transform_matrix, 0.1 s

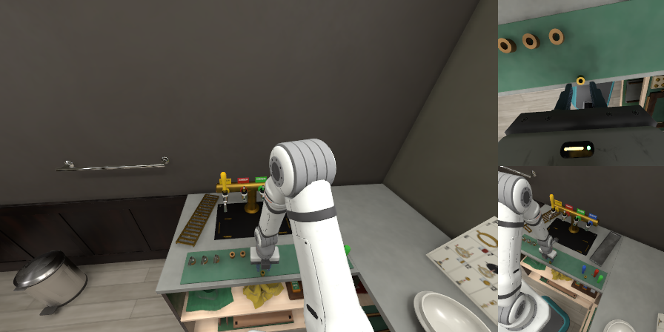R 388 150 63, 0 0 -100, 16 -99 0, 33. Base. Camera 12 162 806, 84 11 -53, 13 -99 0
matrix: 0.988 0.157 0.002 0.388 0.157 -0.988 0.000 0.150 0.002 0.000 -1.000 0.063; gripper: 0.033
base: 0.000 0.000 0.000

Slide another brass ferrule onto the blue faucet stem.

matrix: 0.988 0.157 0.001 0.388 0.157 -0.988 0.000 0.150 0.001 0.000 -1.000 0.058
